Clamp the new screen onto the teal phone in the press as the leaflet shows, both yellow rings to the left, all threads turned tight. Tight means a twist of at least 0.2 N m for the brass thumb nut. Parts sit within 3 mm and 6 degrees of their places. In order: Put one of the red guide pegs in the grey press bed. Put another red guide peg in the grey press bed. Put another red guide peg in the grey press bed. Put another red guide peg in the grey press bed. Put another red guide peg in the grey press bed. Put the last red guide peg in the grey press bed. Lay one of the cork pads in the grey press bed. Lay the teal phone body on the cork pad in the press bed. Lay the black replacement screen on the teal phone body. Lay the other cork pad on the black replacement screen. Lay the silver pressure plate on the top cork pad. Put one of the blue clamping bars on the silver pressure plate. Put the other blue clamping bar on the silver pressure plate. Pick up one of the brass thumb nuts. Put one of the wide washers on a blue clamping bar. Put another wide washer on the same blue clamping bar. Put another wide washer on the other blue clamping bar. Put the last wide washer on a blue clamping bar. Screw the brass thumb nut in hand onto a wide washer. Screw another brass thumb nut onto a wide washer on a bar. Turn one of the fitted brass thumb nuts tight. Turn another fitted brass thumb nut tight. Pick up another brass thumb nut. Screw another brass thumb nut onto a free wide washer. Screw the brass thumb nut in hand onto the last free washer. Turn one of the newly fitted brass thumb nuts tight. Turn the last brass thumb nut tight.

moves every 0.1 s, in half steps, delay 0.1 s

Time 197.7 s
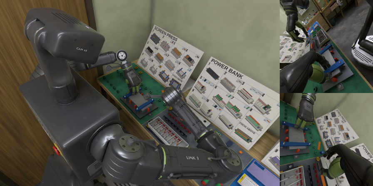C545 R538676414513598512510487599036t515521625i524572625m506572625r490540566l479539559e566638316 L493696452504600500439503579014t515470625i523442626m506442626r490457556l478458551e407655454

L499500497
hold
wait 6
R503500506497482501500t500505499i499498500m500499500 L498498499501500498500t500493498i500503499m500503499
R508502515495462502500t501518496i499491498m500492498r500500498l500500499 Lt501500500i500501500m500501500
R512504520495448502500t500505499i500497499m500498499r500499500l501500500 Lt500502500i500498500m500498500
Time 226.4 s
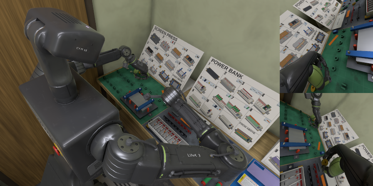C545 R538676414513598512510487599018t514530624i524563625m506564625r490543556l478542551e567634316 L507700483501600501401501512004t518467606i518440608m506457568r490460560l479461554e415655455

L530478409m500499498r500499499l500499499
L530476409
L530476409
L528478409m500500499r500499499l500500499
L529478411
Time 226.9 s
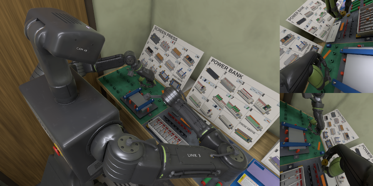C545 R538676414513598512510487599018t514530624i524563625m506564625r490543556l478542551e567634316 L515694459501600501401501511005t518467606i518440608m506456565r490459559l478459553e417658453

L526486417
L522494428
L513514455
L505526482
L499520497
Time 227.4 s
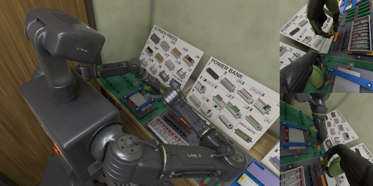C545 R539676414513598512510487599018t514530624i524563625m506564625r490543556l478542551e567634316 L522693439501600501401501511004t518467606i518440608m506456564r490459558l478459552e424662449

hold
hold
hold
L499498497
hold
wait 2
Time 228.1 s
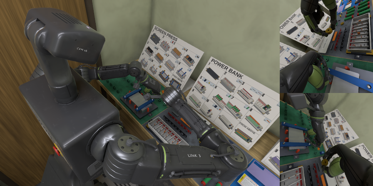C545 R539676414513598512510487599018t514530624i524563625m506564625r490543556l478542551e567634316 L522696439501600501401501512004t518467606i518440608m506456564r490459558l478459552e424663449

hold
hold
hold
L497498501
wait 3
L498502499
L497506496
L497506496
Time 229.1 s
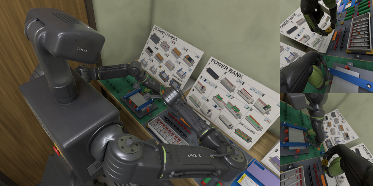C545 R539676414513598512510487599018t514530624i524563625m506564625r490543556l478542551e567634316 L522696439501600501401501512004t518467606i518440608m506456564r490459558l478459552e424663449

L499502497
L498504499
L498506499
Rt502510498m499495499 L498508499
L498508499
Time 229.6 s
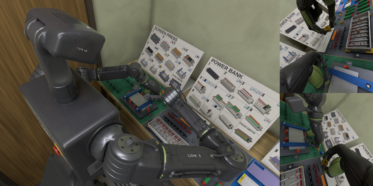C545 R539676414513598512510487599018t515530624i524563625m506564625r490543556l478542551e567634316 L522698439501600501401501512004t518467606i518440608m506456564r490459558l478459552e423664448

hold
hold
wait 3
Lt500498499i500502499
L499498497503500499500t500500499i500501500
Lt500502500i500498500
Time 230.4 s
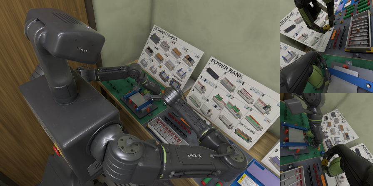C545 R539676414513598512510487599018t515530624i524563625m505563625r490543556l478542551e567634316 L522699439501600501401501512005t518467606i518440608m506456564r490459558l478459552e423664448

L498494499499500502500t500505501i500495500
Rt500510497 L497476505497500501500t499509502i499491500m500500502r500500502l500500502
L494458515t500506501i499493500m500501506
L480468542500496500500t500502499m500501507r500501506l501502505
L469490572500494500500m500500506
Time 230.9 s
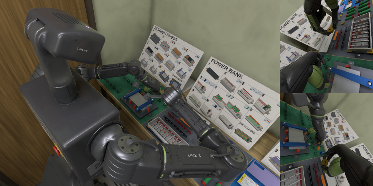C545 R539676414513598512510487599018t515530624i524563625m505563625r490543556l478542551e567634316 L521694442501600501401501511016t517475607i518432608m506457568r490459560l478459554e423662449

L463504587500494500500m500500504r500501505l500500503
L462510589500494500500l500500502
L464512589500492500500l500500502
L462512589500492500500m500500501
L462510589500492500500
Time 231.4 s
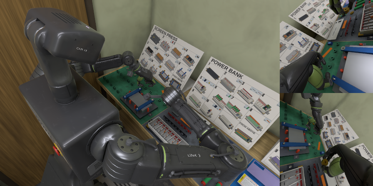C545 R538676414513598512510487599018t515530624i524563625m505564625r490543556l478542551e567634316 L511696466500600501400500504016t518474606i517431608m506457574r491460565l479461559e415658453

L463510587500494500500
L465510588501494498500
L464512589503492499500
L462512589502492501500
L464512585500494500500
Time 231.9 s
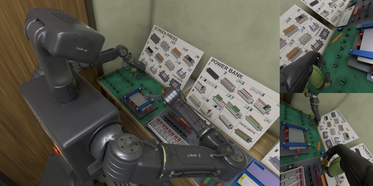C545 R538676414513598512510487599018t515530624i524563625m505564625r490543556l478542551e567634316 L501700491501600501400501498016t518474606i517431608m506457574r491460566l479461559e411654455

L470518573500494500500
R499498497 L476528558
L485532533502498501500
L494532511
L498520499
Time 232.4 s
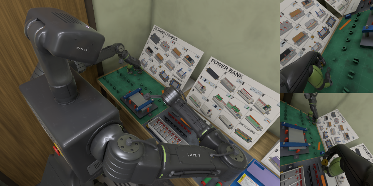C545 R538676414513598512510487599018t515530624i524563625m505564625r490543556l478542551e567634316 L495707507500600500400500494016t518474606i517431608m506457574r491460566l479461559e416653456

hold
hold
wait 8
L500496496
hold
hold
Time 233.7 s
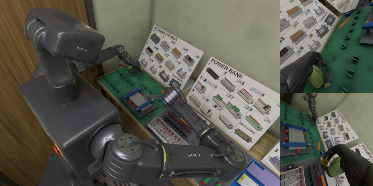C545 R538676414513598512510487599018t515530624i524563625m505564625r490543556l478542551e567634316 L495709507500600501400500494016t518474606i517431608m506457574r491460566l479461559e417654456

hold
hold
L501496498e513514489
Le521526482
L500498496e525530479
Le526528477
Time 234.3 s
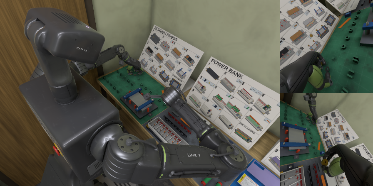C545 R538676414513598512510487599018t515530624i524563625m505564625r490543556l478542551e567634316 L495709507500600501400500494016t518474606i517431608m506457574r491460566l479461559e418657454

Le530526477
Le533522477
Rt499509498m501495498 Le535520478
Le536516479
Le539514478
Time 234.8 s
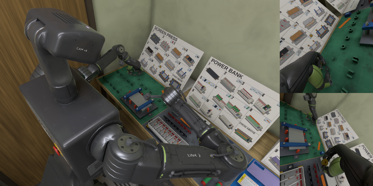C545 R538676414513598512510487599018t514530624i524563625m506564625r490543556l478542551e567634316 L495709506500600501400501494016t518474606i517431608m506457574r491460566l479461559e426664448

Rt501510497 Le541510479
Le543508480
Le539504482
hold
hold
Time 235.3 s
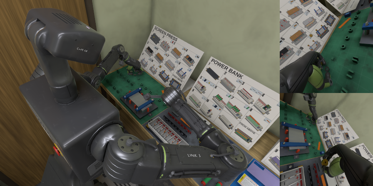C545 R538676414513598512510487599018t513530624i524563625m507564625r490543556l478542551e567634316 L495709506500600500400501494016t518474606i517431608m506457574r491460566l479461559e436667442

hold
Rt503510497m499494497 L499498497t500493500i501507500
L497500496t500495500i500501499
Lt500497499i500503499m500500498r500500499l500500499
Lt500494500i500505500m499500500r500500501l500500501
L499498497501500498500i500504501
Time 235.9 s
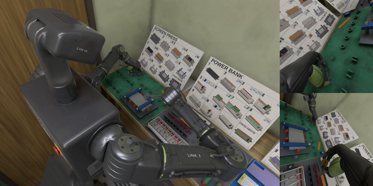C545 R538676414513598512510487599018t515530624i524563625m506563625r490543556l478542551e567634316 L495709506500600501400500494009t518470606i518434607m506457574r491460565l478461559e436667441

Lt500499501i500504501m500500501
Lt500503500i500501500
Lt500502499i500503499m500499499r500500499l501500499
Lt500498498i501505498m500500497r500500497l501500497
L501492498m500500497
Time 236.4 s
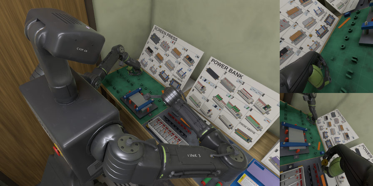C545 R538676414513598512510487599018t515530624i524563625m506563625r490543556l478542551e567634316 L495709506501600501400501494005t518468606i518439608m506457574r491460566l479461560e436668441

L500474496t500499500i500501500m500500502r500500501l500500501
L500454487t500498499i500502499m500500502r499500501l500500501
Rt500510498m500496499 L501448464t501497498i501504498m500500498r499499498l500499498e503514481
L502452440r500500497l500500497e503528465
L503466418t500496499r500500497l500500497
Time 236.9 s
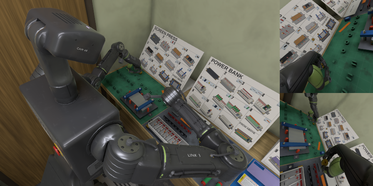C545 R538676414513598512510487599018t515530624i524563625m506563625r490543556l478542551e567634316 L495702503501600501400501494004t518467606i518440608m506457572r490460564l479461558e436669439

L503480404m500500497r500500497l500500498e480544449
L504486398m500500497l501499498e465540454
L504488398e458532464
L504488398m500500497r500499498l500499498e462528464
L506488399e464522470
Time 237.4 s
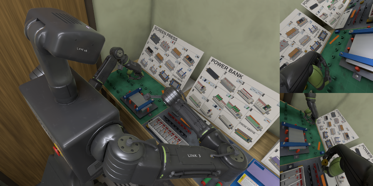C545 R538676414513598512510487599018t514530624i524563625m506563625r490543556l478542551e567634316 L496696478501600502400501494004t517467607i519440608m506457567r490460560l479460554e429680426

L506488399e472520467
L503488400t501496498m500499499r500499499l500500499e473516470
L504488398e476512473
L504486398e483512473
L505486401e483508482
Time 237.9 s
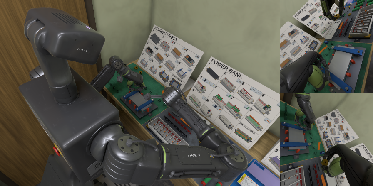C545 R539676414513598512510487599018t514530624i524563625m506563625r490543556l478542551e567634316 L498693450501600502400501494005t518468607i519440608m506456564r490458558l478459552e420686417

L505488401e489508478
L504494407e493508476
L503502418e487504486
L500518448e481502492
L500530479e481502490
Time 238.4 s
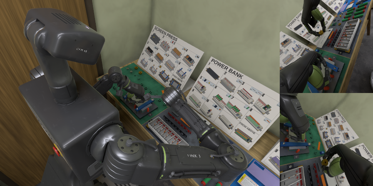C545 R539676414513598512510487599018t514530624i524563625m506563625r490543556l478542551e567634316 L500691424501600501400501494005t518468607i519440608m506456564r490458558l478459552e416688411

L497522496
hold
L498500499
hold
hold
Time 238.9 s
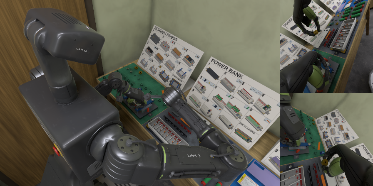C545 R539676414513598512510487599018t514530624i524563625m506563625r490543556l478542551e567634316 L500696422501600501400501494005t518468607i519440608m506456564r490458558l478459552e413688410

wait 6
Rt502510497m500495498 L497498501
hold
hold
hold
L500502500
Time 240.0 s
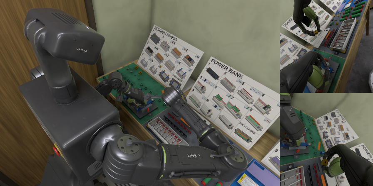C545 R539676414513598512510487599018t515530624i524563625m506563625r490543556l478542551e567634316 L500696422501600501400501494005t518468607i519440608m506456564r490458558l478459552e413688410

L499504502
L498504499
L498502499
L498504499
L498508499
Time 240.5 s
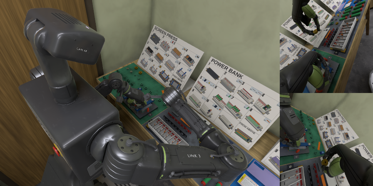C545 R539676414513598512510487599018t515530624i524563625m506563625r490543556l478542551e567634316 L500697422501600501400501494005t518468607i519440608m506456564r490458558l478459552e412688410

L498510499
L498508499
L498504499
hold
hold
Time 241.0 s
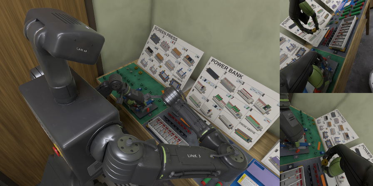C545 R539676414513598512510486599018t515530624i524563625m506563625r490543556l478542551e567634316 L500699422501600501400501494005t518468607i519440608m506456564r490458558l478459552e411689409

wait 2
L498500499502500501500t500498499i500502500
L498500499503500499500t499500500i500501500
Lt500502500i500498500
L497496501500500500500t500505500i500495500
L497476505497498501500t500508500i499491500m500500502r500500502l500500502
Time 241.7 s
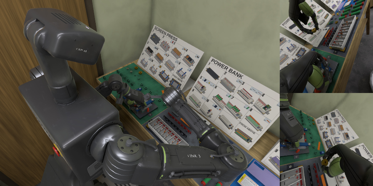C545 R539676414513598512510487599018t515530624i524563625m506563625r490543556l478542551e567634316 L500699422501600502400501494006t518469607i519440607m506456564r490458558l478459552e411689409

L498456517498496499500t500506500i499492500m500501506r500501504
L493466546500492500500i499496500m500501507r500501504l501503503
L487486579500486500500t499500500m500500506r500500504l501502503
L485500596500482500500m500500504r500500503l501501503
L486504599500480500500l500500502
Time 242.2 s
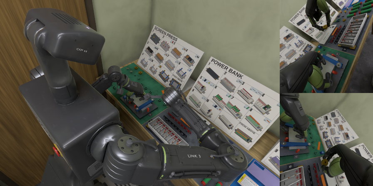C545 R539676414513598512510486599018t515530624i524563625m506563625r490543556l478542551e567634316 L498693435501600501401501486016t517475607i517431608m506457572r490459563l479461556e413687415

L484506598500480500500m500500502r500500502l500500502
L484506598501482498500l500500502e501490523
Rt500510497 L484508598503482499500r500501501
L487506597502480501500r500501501
L487506597502480501500
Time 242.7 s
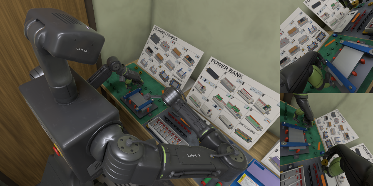C545 R538676414513598512510487599018t514530624i524563625m506563625r490543556l478542551e567634316 L494696462501600501405501468016t517475607i517431608m506457574r490460566l479461559e413684423

L487506597500482500500
L487506597501482498500
L485506596503480499500
L485506596502480501500
L485506596500482500500
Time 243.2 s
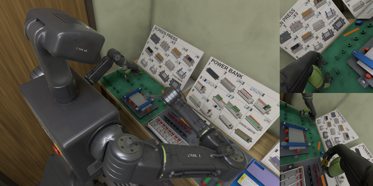C545 R538676414513598512510487599018t514530624i524563625m506563625r490543556l478542551e567634316 L491698490501600501413501452016t517475607i517431608m506457574r490460566l479461559e416678432

L485506596503482499500
L488508591503482499500
L490520570502486501500
L493534548502490501500
L497540523
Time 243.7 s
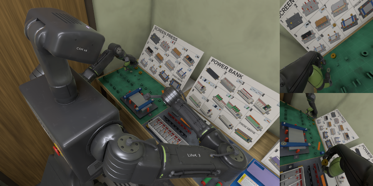C545 R538676414513598512510487599018t514530624i524563625m506563625r490543556l478542551e567634316 L488703513500600500421500439016t517475607i517431608m506457574r490460566l479461559e422671441

L500536504
L499520497
L499504497
hold
hold
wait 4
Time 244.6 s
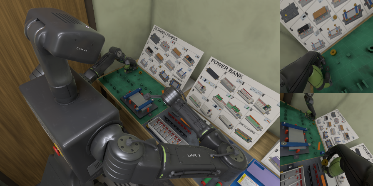C545 R538676414513598512510487599018t514530624i524563625m506563625r490543556l478542551e567634316 L488709515500600501422501438016t517475607i517431608m506457574r490460566l479461559e423671441

hold
hold
hold
Rt502510498 L500496496
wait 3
L501498498t501494500i500506500
L502500496t501493500i500503500
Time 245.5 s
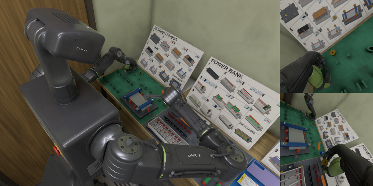C545 R538676414513598512510487599018t515530624i524563625m506563625r490543556l478542551e567634316 L488709515500600501422501438016t517475607i517432608m506457574r490460566l479461559e423671441

L500500496t500497499i500503499m500500498r500500498l500500499
L499498497500498500500t500493500i501505500m500499500r499500500l500500501
Lt500494500m500500501l500500501
Lt500499500m500500501r500500501
Lt500504499i500501499
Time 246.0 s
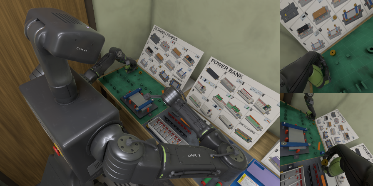C545 R538676414513598512510487599018t515530624i524563625m506563625r490543556l478542551e567634316 L488709515500600501422501437004t517466607i518438608m506456574r490460566l478461560e423671441

Lt500502498i500503498m500500498r500500499l501500499
L499498497t500498498i500504498m500500497r500500497l501500497
L500494496m500500497
L501474489500502500500m500500497r500500497l501500497
L505454478t501497499i501504499m500500497r500500497l501500497
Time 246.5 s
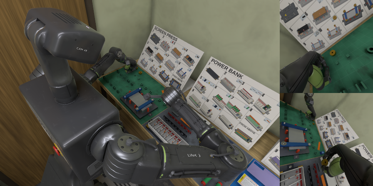C545 R538676414513598512510487599018t515530624i524563625m506563625r490543556l478542551e567634316 L488709515500600501422501437005t517468606i518440607m506456571r490460563l479461557e423671441

L513454450500504500500t501499499i501503499m500500497
L522464421500508500500t500499500m500500497r500499498l500499498
L527470406500510500500i500503499
L527472403500510500500r500498499l500499500e504526463
L528474404500508500500
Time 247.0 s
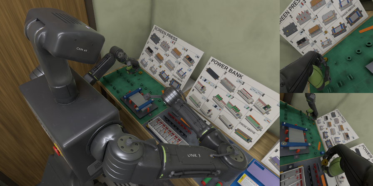C545 R538676414513598512510487599018t515530624i524563625m506563625r490543556l478542551e567634316 L493699497500600502418501442005t517468607i518440608m506456567r490460560l479460554e420675436

L528472404498508499500t501497498i501504498
L527474403497510501500i501505498l500500499
L527476406499510502500t500496498m500499499r499500499l500499499
L525480411500508500500m500499498r499499498l500499498
L522488421498508499500
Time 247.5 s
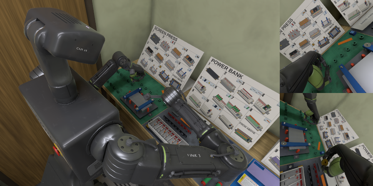C545 R538676414513598512510487599018t515530624i524563625m506563625r490543556l478542551e567634316 L501692471500600502414501449005t517468607i518440608m506456566r490458559l478459554e422681427

L514510448
L506526480500502500500
L500522496t501497499i501504498
Lt501498499m500500501r500501501l500501501
L498498499m500501502
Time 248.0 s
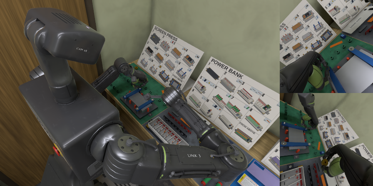C545 R539676414513598512510487599018t515530624i524563625m506563625r490543556l478542551e567634316 L503696462500600501412501452005t517468607i518441608m506455565r490458558l478459552e422684421

Lr500501502l501501502
Li500503498m500500502
hold
hold
hold
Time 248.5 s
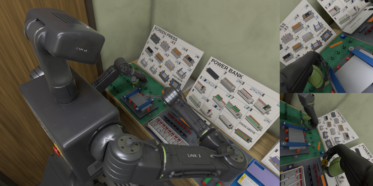C545 R538676414513598512510487599018t515530624i524563625m506563625r490543556l478542551e567634316 L503695462501600501412501452004t518468607i518441608m506456568r490459560l479460554e422684421

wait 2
L497500501
L495502504
L496504503
Rt500510497m501495498
L498504499
L498506499
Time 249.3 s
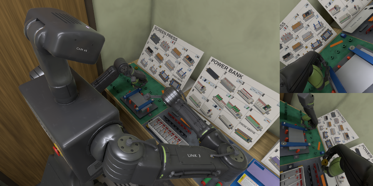C545 R538676414513598512510487599018t515530624i524563625m506563625r490543556l478542551e567634316 L503696463501600501412501452004t518468607i518441608m506456568r490459560l479460555e421684421

L498508499
L498508499
L498506499
hold
hold
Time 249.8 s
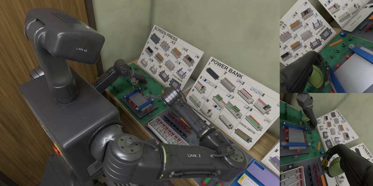C545 R538676414513598512510487599018t514530624i524563625m507563625r490543556l478542551e567634316 L503699463501600501412501452004t518468607i518441608m506456568r490459560l479460555e421684421

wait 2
L499496497502500501500t500499499i500501499
Lt499500500i500501500
Rt502511497 Lt500502500i500498500
L497494501498500499500t500505500i499496500
L497474505498498499500t500507500i499491500m500500502r500500501l500500501
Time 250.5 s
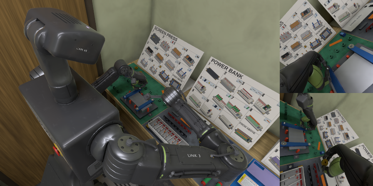C545 R539676414513598512510487599018t514530624i524563625m507563625r490543556l478542551e567634316 L503699463500600502412501452005t517468607i518441608m506456568r490459560l479460555e421684421

L493458517500494500500r500500502l500501502
L480470546500484500500m500501505l500501503
L469494576500474500500r500500502
L465510592500470500500m500500504r500500502
L464514594500468500500r500500502l501500502
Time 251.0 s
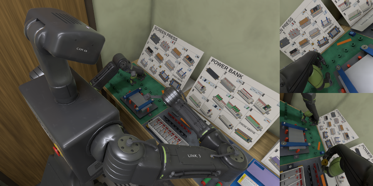C545 R539676414513598512510486599018t515530624i524563625m507563625r490543556l478542551e567634316 L499693473500600501418501442016t517475607i517432608m506457572r490459562l478461557e422682425

L464514594500470500500r500500502
L465512592501470498500
L465512592503468499500r500501501l500500501
L463514591502468501500r500501501
L463514591502468501500
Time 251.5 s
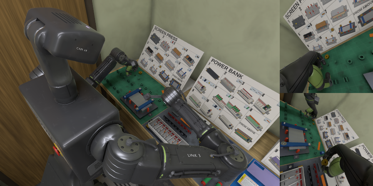C545 R538676414513598512510487599018t515530624i524563625m507563625r490543556l478542551e567634316 L490698499501600500439501421016t517475607i517432608m506456574r490459565l479461559e423678432

L466516590503470499500
L469520579503474499500
L475528564500478500500
L485534537500486500500
L493534512
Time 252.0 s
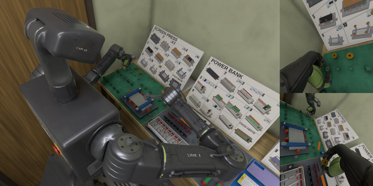C545 R538676414513598512510487599018t515530624i524563625m507563625r490543556l478542551e567634316 L481704522501600500461500408016t517475607i517432608m506456574r490460566l478461560e427672439

L499520497
L500506496
hold
hold
hold
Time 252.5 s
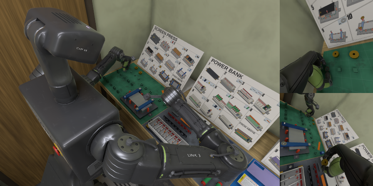C545 R538676414513598512510487599018t515530624i524563625m507563625r490543556l478542551e567634316 L481709524500600500463500407016t517475607i517432608m506456574r490460566l478461560e427672439

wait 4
L499498497t500489500i501511500
L501500498t500497499i500502499m500500499l500500499
L501500498t500497500i500503500m500501500l501500500
Lt500498500i500501500
Lt500501499i500505499m500500499r500500499l500500499
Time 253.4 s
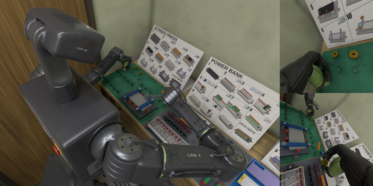C545 R538676414513598512510487599018t515530624i524563625m507563625r490543556l478542551e567634316 L481710524500600500463500407009t517470607i518436608m506457574r490460566l479461559e427672439

Lt500499500i500504500m500499500r500500501l500499500
Lt500497500i500504500
Li500503501m500500501r500500501l500500501
Lt501500500i500501500
L497496496t501499498i501503498m500500499r500500499l500500499
